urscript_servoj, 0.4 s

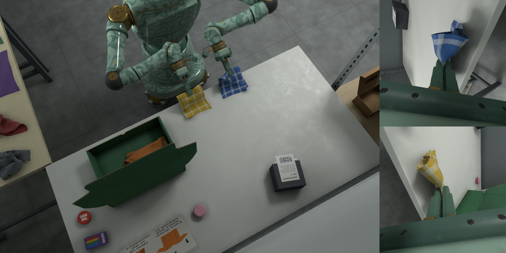R joints 102 33 -89 132 68 -121 44, 574 -97 869, 84 1 -54, 54 1 84, 3. L joints 113 36 -101 134 69 -114 48, 571 123 868, 83 2 -56, -56 0 -83, 3. Torso joints 139. Base. Camera 1238 -359 2210, -35 13 -93, 45 89 -5
servoj([1.7722, 0.5748, -1.5528, 2.3001, 1.1792, -2.1183, 0.7739]) # right
rq_move(249) # right
servoj([1.9786, 0.6363, -1.7541, 2.3383, 1.2079, -1.9827, 0.8394]) # left
rq_move(248) # left
set_torso([0.139])
set_base([0.000, 0.000, 0.0000])

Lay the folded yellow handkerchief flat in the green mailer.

servoj([1.8871, 0.5588, -1.4260, 2.1117, 1.5552, -2.0227, 0.5710]) # right
rq_move(254) # right
servoj([2.0807, 0.6392, -1.6309, 2.1487, 1.5649, -1.8332, 0.5533]) # left
rq_move(255) # left
